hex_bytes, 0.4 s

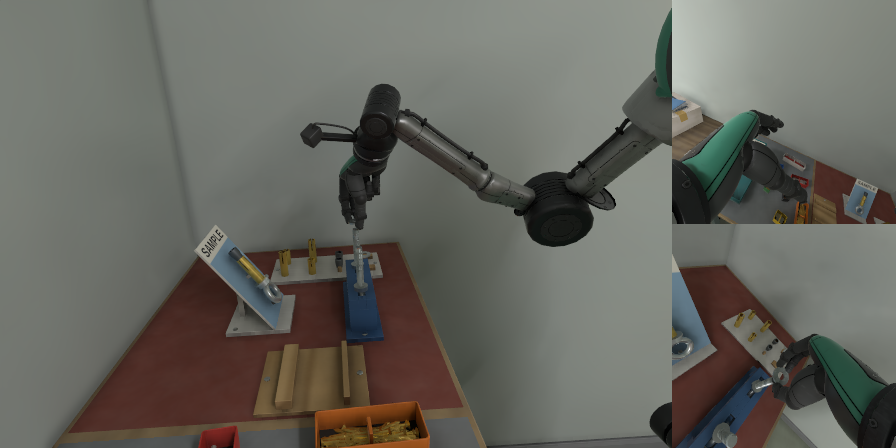R 20 239 709, 0 100 1, -26 0 97, 23, tips 15 29 124, 24 67 125, 6 67 125, -10 43 56, -22 41 51. L 128 -171 146, -53 60 59, 78 8 62, 96, tips 15 12 123, 21 -106 124, 4 -106 125, -13 -107 122, -28 -104 102. Base. Camera 398, -2 33 94, 100 7 0

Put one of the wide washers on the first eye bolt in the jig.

82D7B38357F0818801EA2800800800800800800800800800800800800800800800800800800800800800000800800800800800800800800800800800800800800800800800800
